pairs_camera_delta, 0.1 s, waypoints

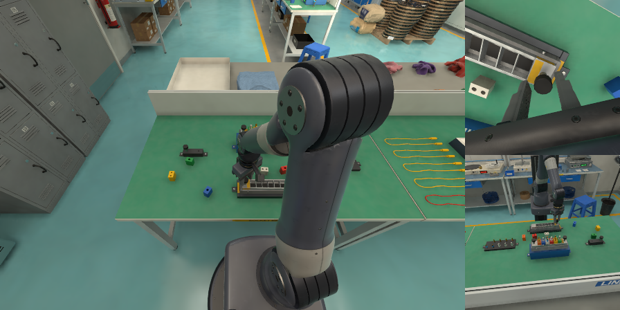R 54 99 717, 0 62 78, -76 51 -41, 36. Base. Head 0 52. Camera 713, 0 -62 -78

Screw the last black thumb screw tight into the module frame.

position x=-3 y=-5 z=-3 rotation rx=+0.0 ry=-0.1 rz=-0.1 | base forward=+0 left=+1 turn_left=+0.0
